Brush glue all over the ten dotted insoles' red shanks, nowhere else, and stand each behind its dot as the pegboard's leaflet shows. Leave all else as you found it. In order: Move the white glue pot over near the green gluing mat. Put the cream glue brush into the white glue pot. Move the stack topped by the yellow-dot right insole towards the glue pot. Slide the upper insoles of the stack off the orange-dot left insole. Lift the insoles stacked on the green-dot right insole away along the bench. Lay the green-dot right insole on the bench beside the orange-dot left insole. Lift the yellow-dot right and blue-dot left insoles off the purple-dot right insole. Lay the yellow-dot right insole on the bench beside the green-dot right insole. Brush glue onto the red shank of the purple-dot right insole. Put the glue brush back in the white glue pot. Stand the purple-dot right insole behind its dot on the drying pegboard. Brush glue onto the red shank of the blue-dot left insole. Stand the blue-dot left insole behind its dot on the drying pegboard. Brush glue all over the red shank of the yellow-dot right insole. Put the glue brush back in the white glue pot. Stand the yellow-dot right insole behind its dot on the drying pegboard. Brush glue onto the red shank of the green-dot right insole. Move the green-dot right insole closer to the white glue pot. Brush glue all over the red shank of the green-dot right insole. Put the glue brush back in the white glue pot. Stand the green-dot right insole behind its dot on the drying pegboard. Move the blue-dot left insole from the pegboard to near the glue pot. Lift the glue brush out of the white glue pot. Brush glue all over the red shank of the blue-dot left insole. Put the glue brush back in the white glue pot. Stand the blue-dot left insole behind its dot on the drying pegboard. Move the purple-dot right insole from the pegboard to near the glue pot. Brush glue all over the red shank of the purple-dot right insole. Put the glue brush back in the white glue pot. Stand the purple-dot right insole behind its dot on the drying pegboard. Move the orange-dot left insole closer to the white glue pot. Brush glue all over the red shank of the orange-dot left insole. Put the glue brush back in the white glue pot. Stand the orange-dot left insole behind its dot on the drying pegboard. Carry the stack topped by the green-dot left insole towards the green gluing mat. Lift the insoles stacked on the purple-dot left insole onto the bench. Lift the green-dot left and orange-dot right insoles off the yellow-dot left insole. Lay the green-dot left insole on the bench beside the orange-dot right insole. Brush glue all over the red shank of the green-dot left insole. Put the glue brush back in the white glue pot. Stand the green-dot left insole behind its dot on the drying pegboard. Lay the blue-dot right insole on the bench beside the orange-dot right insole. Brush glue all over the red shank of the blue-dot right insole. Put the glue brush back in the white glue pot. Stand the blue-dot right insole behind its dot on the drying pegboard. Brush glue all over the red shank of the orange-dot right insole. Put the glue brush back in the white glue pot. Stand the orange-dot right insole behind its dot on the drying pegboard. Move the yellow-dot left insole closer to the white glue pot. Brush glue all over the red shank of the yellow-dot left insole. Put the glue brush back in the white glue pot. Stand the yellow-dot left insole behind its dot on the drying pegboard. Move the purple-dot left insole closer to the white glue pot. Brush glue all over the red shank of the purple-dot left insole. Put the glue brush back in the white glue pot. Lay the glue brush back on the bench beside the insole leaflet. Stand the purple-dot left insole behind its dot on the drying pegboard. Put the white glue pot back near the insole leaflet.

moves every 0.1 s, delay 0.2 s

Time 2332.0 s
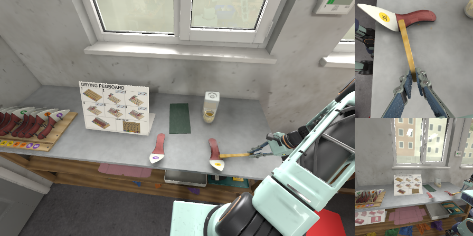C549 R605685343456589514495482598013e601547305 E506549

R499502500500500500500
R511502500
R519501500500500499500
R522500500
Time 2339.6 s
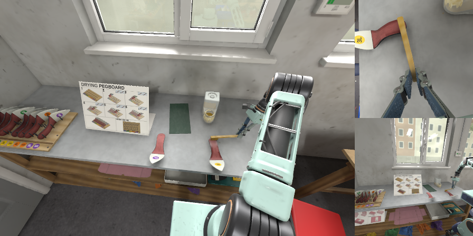C549 R599684375465591478495521598013e582568331 E506549

R482497499
R476499500
R481501500
R492502500
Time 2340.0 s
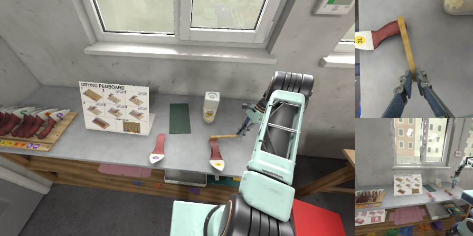C549 R596684375466591478495521598013e582567331 E506549

R504502500500500500500
R514501500
R520500500500500499500
R522500501
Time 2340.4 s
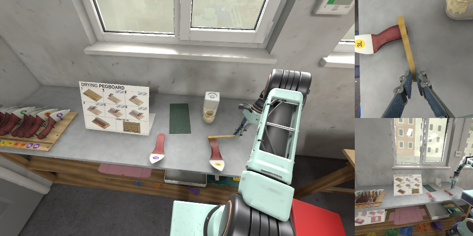C549 R594684375466591478495522598013e579566332 E506549

R514499500
R496497499
R481497500
R476499501500499499500
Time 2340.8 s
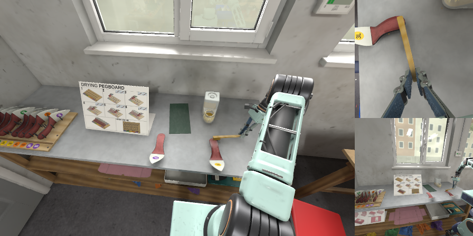C549 R601684375466591478495522598013e583570331 E506549

R481502500
R492502500
R504502500500500500500
R514501500
